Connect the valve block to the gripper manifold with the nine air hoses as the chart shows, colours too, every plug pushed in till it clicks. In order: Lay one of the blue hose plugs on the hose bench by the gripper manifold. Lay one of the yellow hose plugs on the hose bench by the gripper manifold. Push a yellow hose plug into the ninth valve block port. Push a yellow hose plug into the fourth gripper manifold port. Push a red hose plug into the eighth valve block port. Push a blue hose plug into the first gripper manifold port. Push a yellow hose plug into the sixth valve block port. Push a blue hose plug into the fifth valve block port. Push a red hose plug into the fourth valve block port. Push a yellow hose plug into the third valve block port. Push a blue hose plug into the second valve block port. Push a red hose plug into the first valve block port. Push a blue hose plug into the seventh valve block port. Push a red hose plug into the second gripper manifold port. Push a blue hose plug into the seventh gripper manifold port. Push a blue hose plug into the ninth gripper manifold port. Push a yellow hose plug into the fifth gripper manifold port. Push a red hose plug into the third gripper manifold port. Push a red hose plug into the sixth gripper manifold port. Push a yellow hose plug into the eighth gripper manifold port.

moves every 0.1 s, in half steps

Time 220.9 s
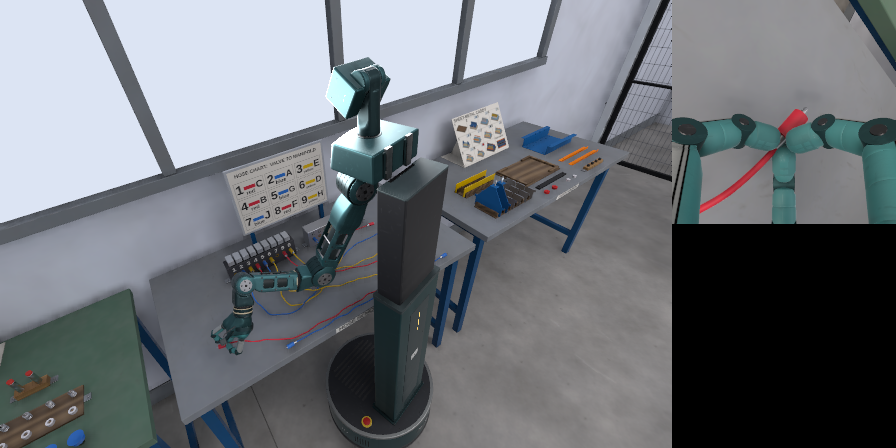C538 R389742408442581491447471580007t500488636i510506634m490506637e471709453

R499486568500538504500
R499488568502538504500m505497497
R497488566502538504500
R497490566502538502500
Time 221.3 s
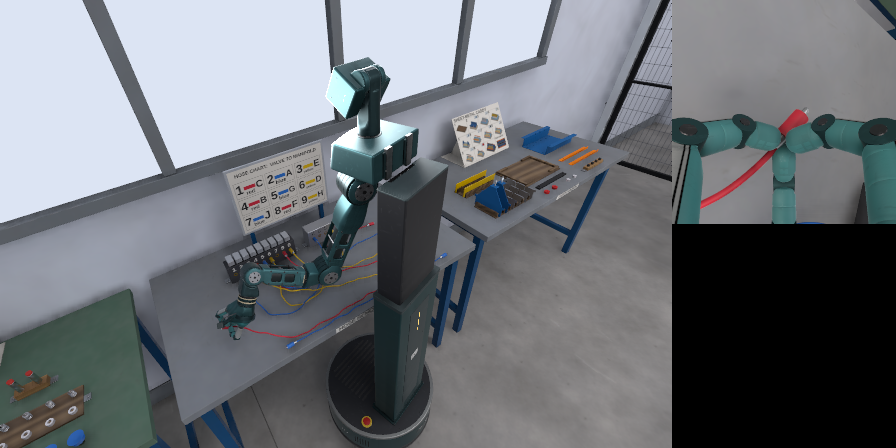C538 R389739424439579508473470591006t500488636i510506634m490506637e477712457

R497492568502538502500
R499494566502538504500
R499494566502536504500
R499496568502536504500
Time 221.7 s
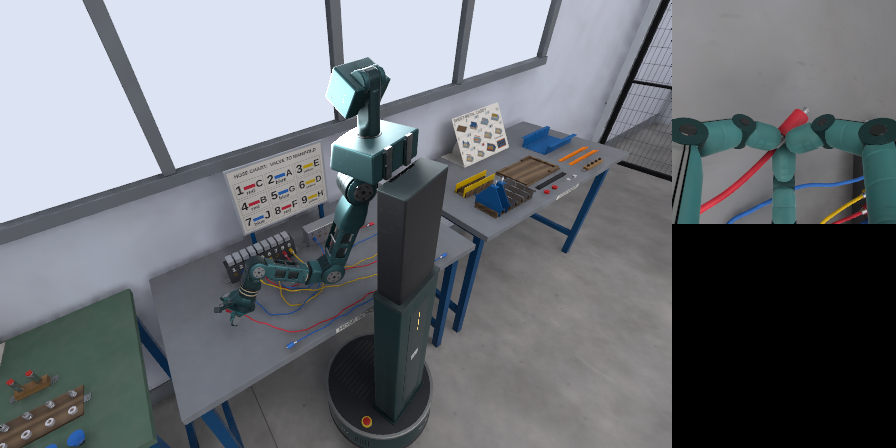C538 R389738439443578526500469595006t500488636i510506634m490506637e479713460

R497498566502538504500
R497502566502538502500
R497502566504538502500
R495504568504538502500
